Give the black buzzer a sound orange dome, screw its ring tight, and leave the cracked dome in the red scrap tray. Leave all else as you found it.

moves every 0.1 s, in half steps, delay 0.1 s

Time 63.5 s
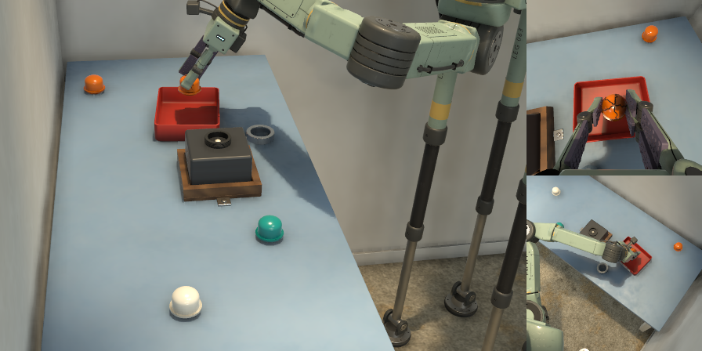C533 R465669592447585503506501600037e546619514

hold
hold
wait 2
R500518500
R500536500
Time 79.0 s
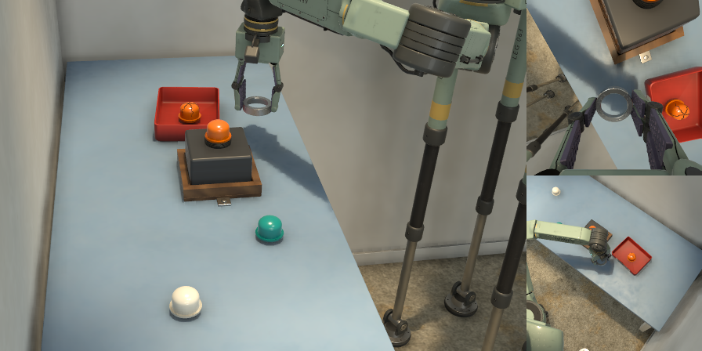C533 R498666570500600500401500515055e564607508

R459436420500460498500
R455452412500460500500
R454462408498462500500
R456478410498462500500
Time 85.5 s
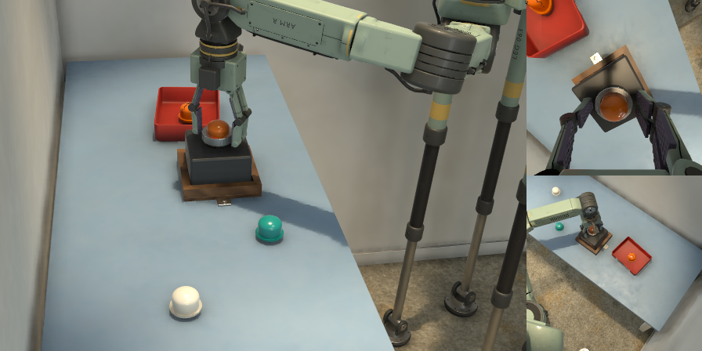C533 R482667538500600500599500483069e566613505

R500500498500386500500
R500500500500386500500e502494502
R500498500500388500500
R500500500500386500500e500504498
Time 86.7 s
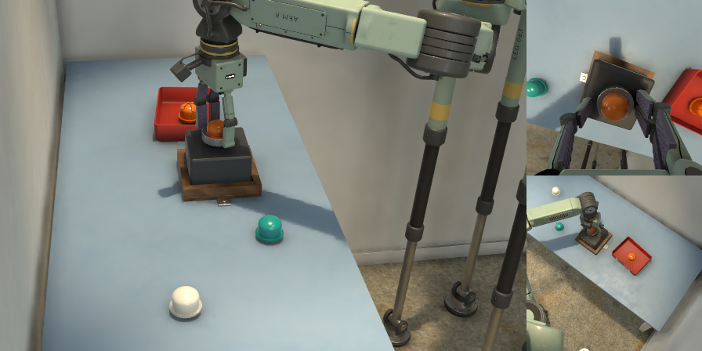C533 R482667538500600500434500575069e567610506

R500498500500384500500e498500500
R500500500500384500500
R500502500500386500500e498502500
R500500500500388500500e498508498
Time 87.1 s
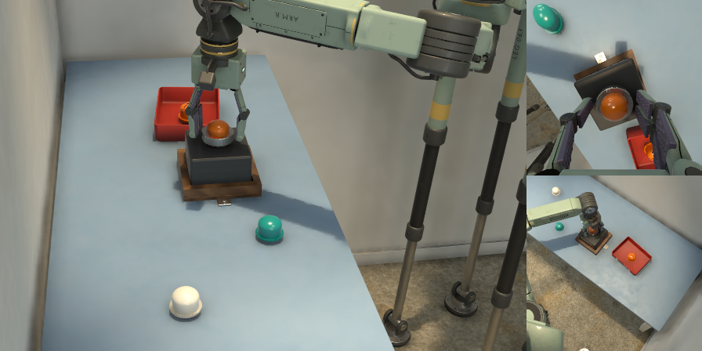C533 R482667538500600499400500502069e567609506

R500500500502406500500
R500500498502430500474
R500498500500460500500
R500500500500490500500
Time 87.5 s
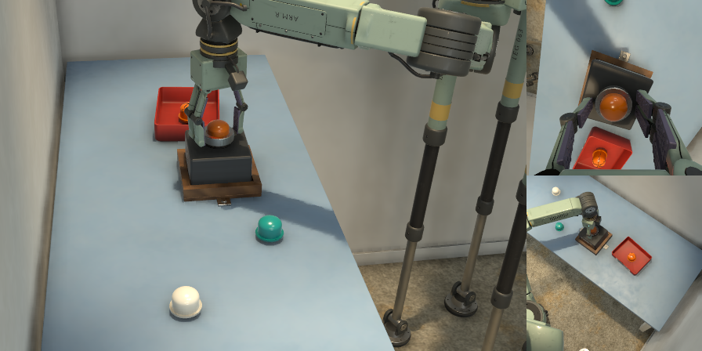C533 R482667537500600500417500445065e567608506

R500500500500518500500
R500502500500542500500
R500502500500574500500
R500502500500600500500
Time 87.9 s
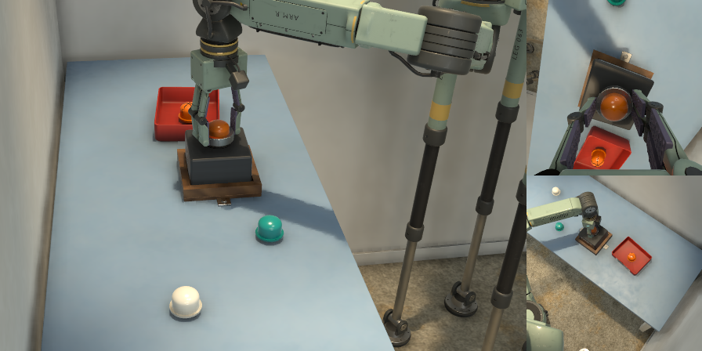C533 R482667538500600500408500460055e566610506

R500502500500612500500
R500502500500616500500e493534491
R500502500500614500500
R500502500500614500500
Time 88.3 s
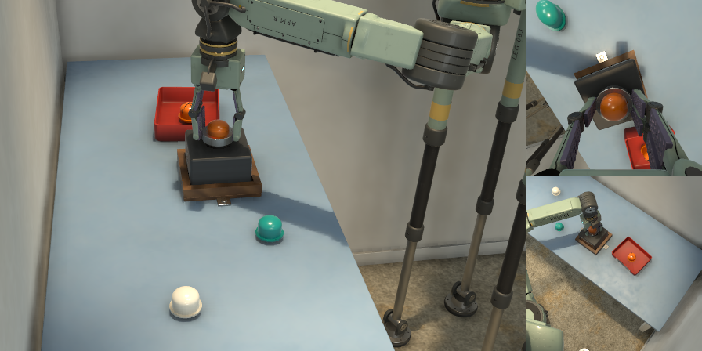C533 R482667538500600500404500529055e565614505

R502502500500612500500
R502502500500614500500
R502502498500614500500
R502502498500614500500
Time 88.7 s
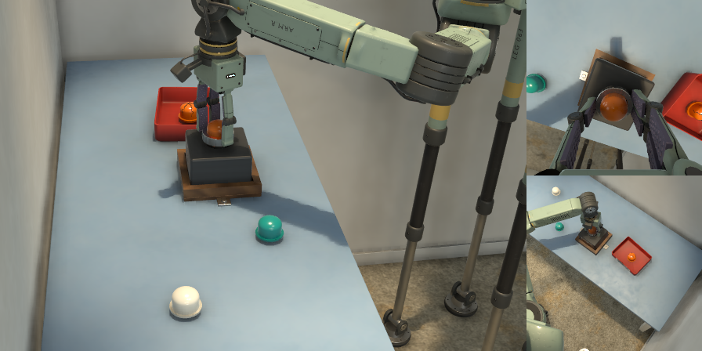C533 R482667538500600500456500590055e564619504

R502502498500614500500e502508498
R502502498500612500500e504496500
R502502498500614500500
R502502498500612500500
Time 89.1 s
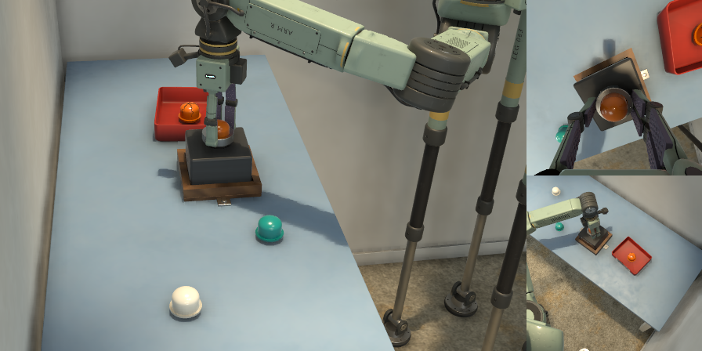C533 R482667538500600500544500590055e564621503

R502504498500616500500e500510498
R502504498500612500500e506490499
R502502496500614500500
R502502496500616500500
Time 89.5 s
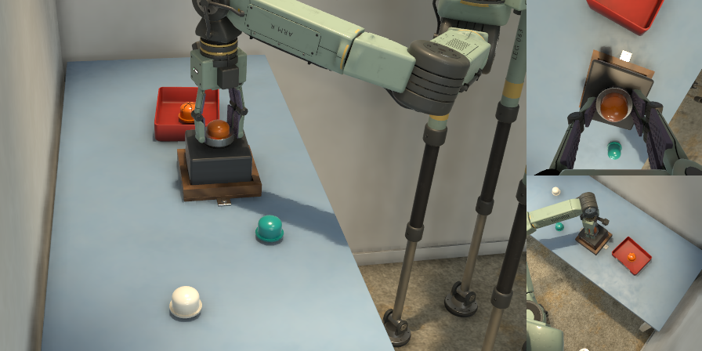C533 R482667538500600500596500529055e564621503

R500504496500614500500e500510498
R500504496500614500500e502488502
R500504496500614500500
R500504496500614500500
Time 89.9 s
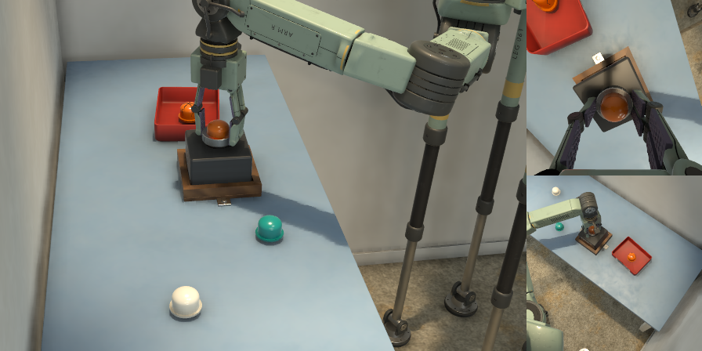C533 R482667538500600500586500449055e564622503

R500504496500614500500e502508498
R500504496500614502500e502488502
R500504498500616502500
R498504498500608502500
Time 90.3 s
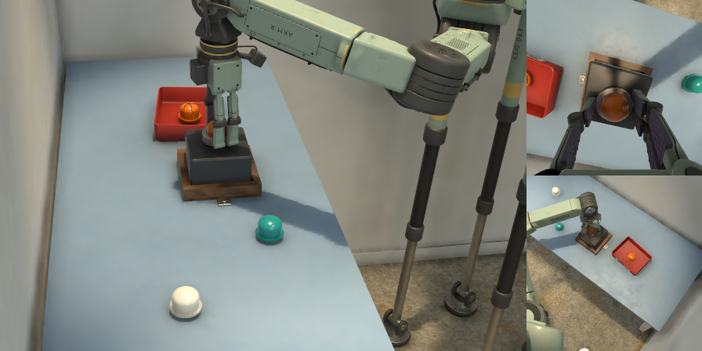C533 R482667538500600500522500403055e564622503

R498504498500570500500
hold
hold
R500504498500500500500
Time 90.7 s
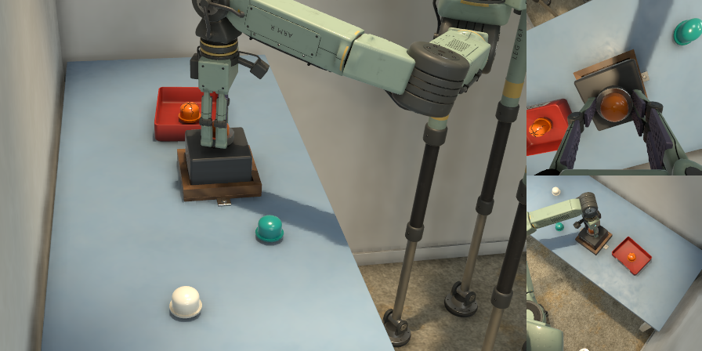C533 R482667538500600500481500402055e563623503

hold
R498504498500498500514
R498504498500492500513
R498502498500484500500
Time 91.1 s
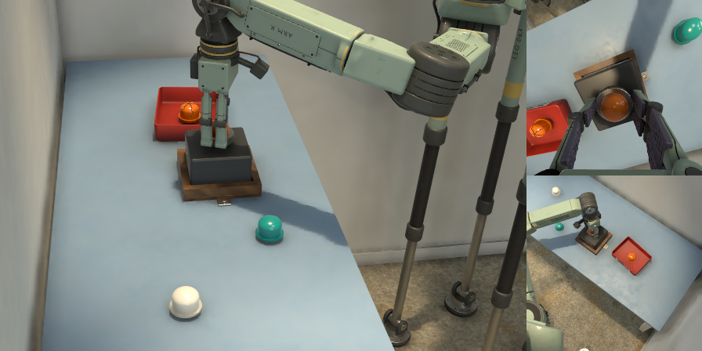C533 R482667538500600500482500402058e563623503

R500498500500464500500
R500498502500442500500
R500500500500416500500
R500500500500396500500
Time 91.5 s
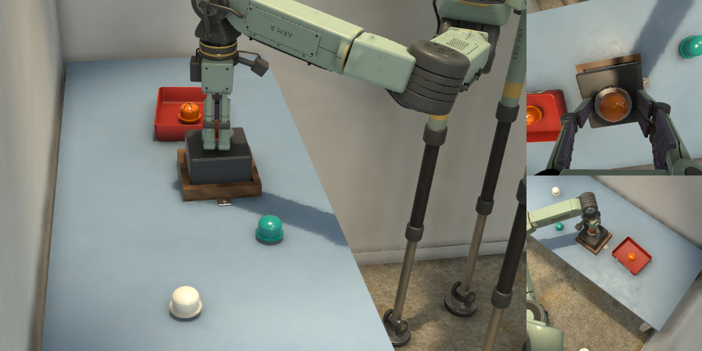C533 R482667538500600500513500401068e564621503

R500500500500386500500
R500500500500384500500
R500500500500384500500
R500500500500384500500e507466507
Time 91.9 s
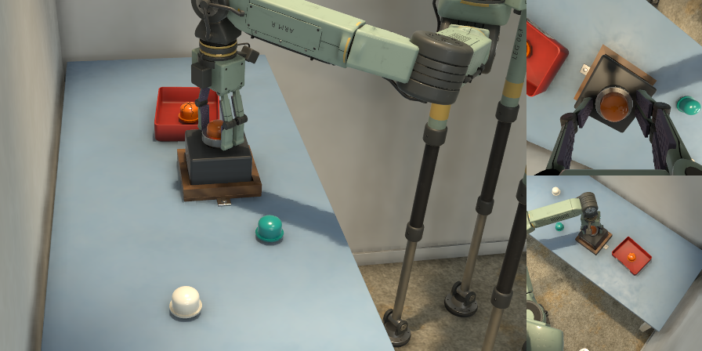C533 R482667538500600500574500433068e565618504

R502500500500384500500
R502498498500382500500
R500500500500384500500
R500500500500384500500e498496502
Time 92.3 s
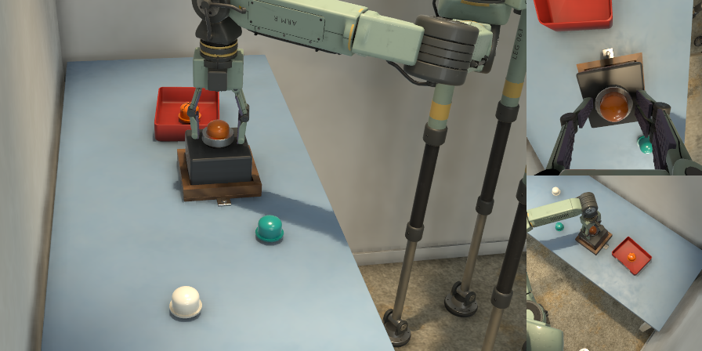C533 R482667537500600500598500520068e566610506

R500500500500384500500e500502500
R500500500500384500500
R500498500500382500500e500500500
R500498500500386500500
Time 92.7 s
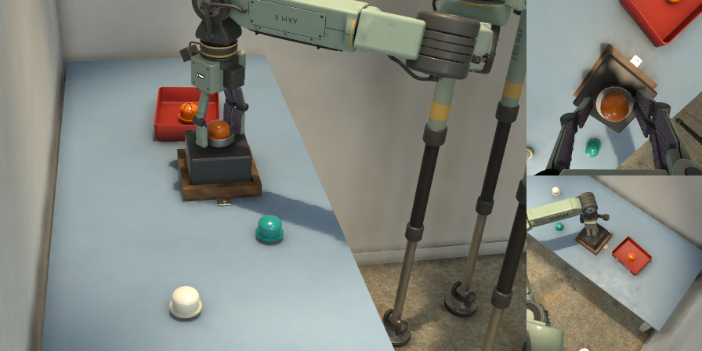C533 R482667538500600500551500586068e566609506

R500502500500386500500e500498500
R500500500500384500500e498506498
R500500500500382500500
R500500498500384500500e496508498
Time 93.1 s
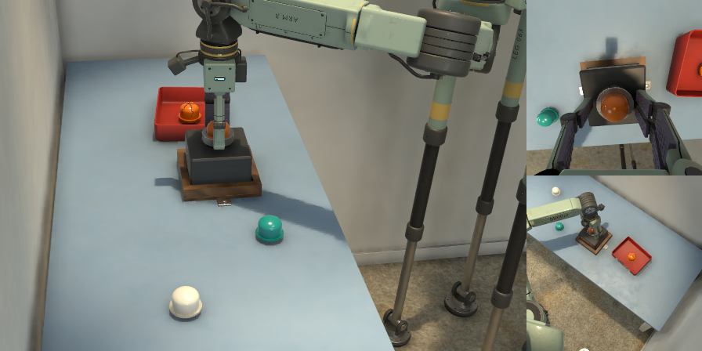C533 R482667538500600500471500596068e567609506

R500500500500384498500e498506498
R500500502500384500500
R500500500500384500500e500500500
R500498500500382500500
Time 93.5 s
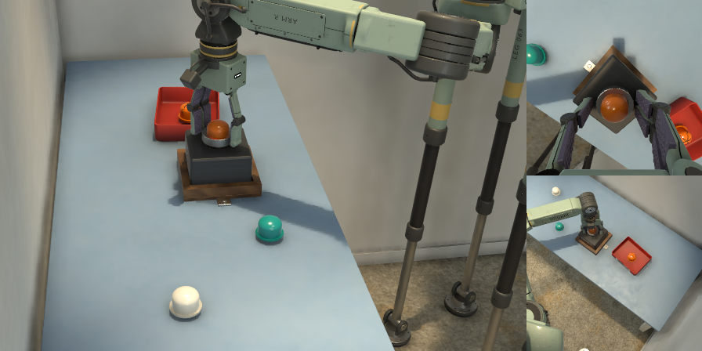C533 R482667538500600500410500543068e567609506

R500502500500384500500e500496502
R500500500500388500500e498506498
R500500500500406500500
R500500498500428500475
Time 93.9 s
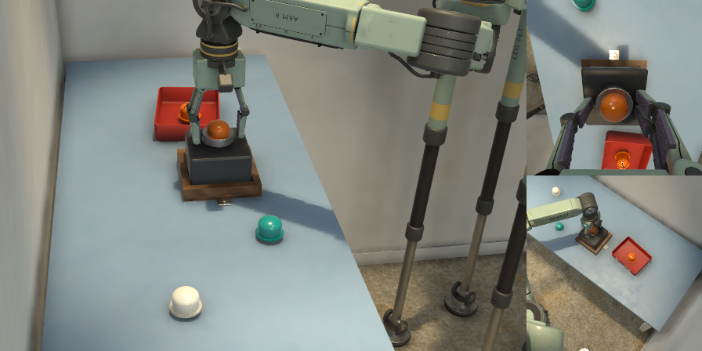C533 R482667538500600500407500464068e567609506

R500500500500462500500
R500500502500490500500
R500500500500518500500
R500498500500542500500e495518494
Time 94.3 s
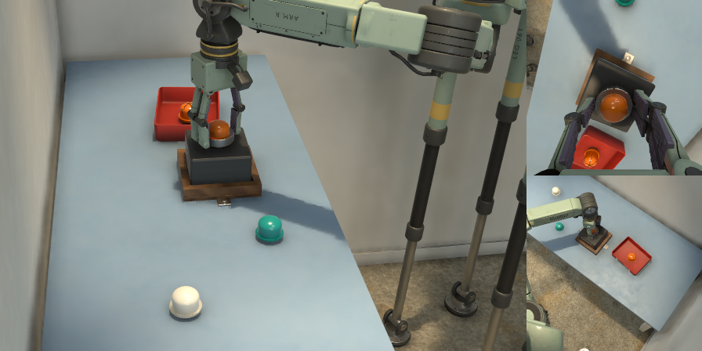C533 R482667538500600500417500444056e567608506

R500500500500574500500
R500500500500600500500
R500500500500612500500
R500500500500614500500
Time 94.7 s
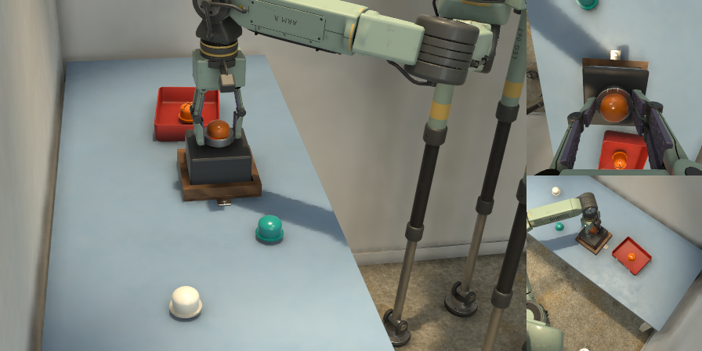C533 R482667538500600500400500497055e566614505

R500500500500616500500
R500500500500614500500
R500500498500614500500
R502500498500616500500e495530494
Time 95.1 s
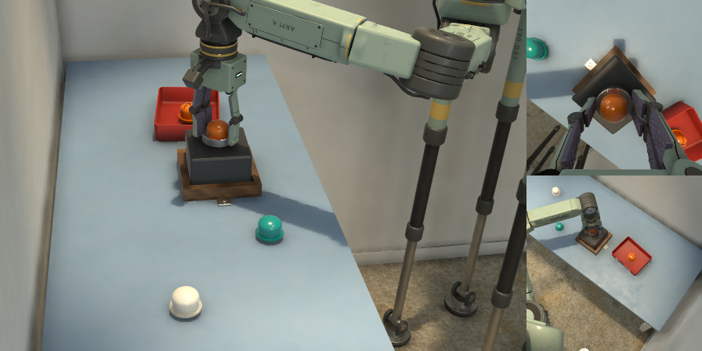C533 R482667538500600500430500571055e565618504

R502500498500616500500
R502500500500614500500
R502500498500612500500e500500500
R502500498500614500500e502488502
